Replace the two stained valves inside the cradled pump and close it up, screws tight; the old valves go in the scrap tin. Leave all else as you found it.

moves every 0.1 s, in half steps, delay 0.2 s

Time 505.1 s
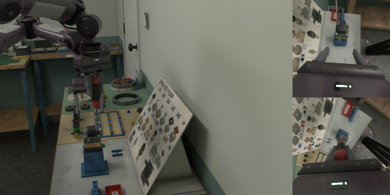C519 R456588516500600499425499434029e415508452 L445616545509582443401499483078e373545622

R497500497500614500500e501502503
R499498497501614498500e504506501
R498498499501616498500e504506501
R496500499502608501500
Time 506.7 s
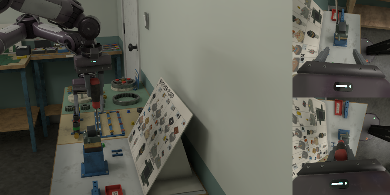C519 R456589517500600499406500467029e409502454 L445616545509582443401499483078e373544622

R497506497500382500500e495498509
R497506497498382499500e503502505
R497506495500382500500e505504504
R497506495500382500500e506504502
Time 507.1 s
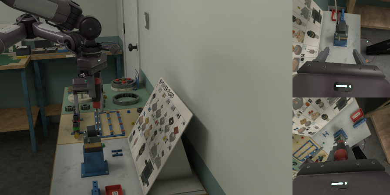C519 R456589517500600500475500403029e404499456 L445616545509582443401499483078e373545622

R497506495500382500500e505504504
R497506495500382500500e503504505
R497506497498384499500e504506506
R497506497498384499500e504506506
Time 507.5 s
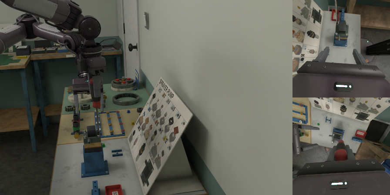C519 R456589517501600500558500419029e404499456 L445616545509582443401499483078e373544622

R499506496500382500500e504504506
R499506496500382500500e505504504
R497506495500382500500e504504506
R497506497500390500500e502502507
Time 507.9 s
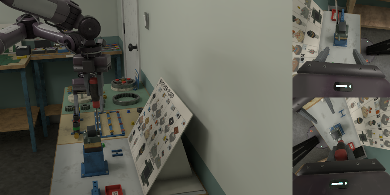C519 R456589517501600500600499492029e404499456 L445616545509582443401499483078e373545622

R497506497500430500500
hold
hold
hold
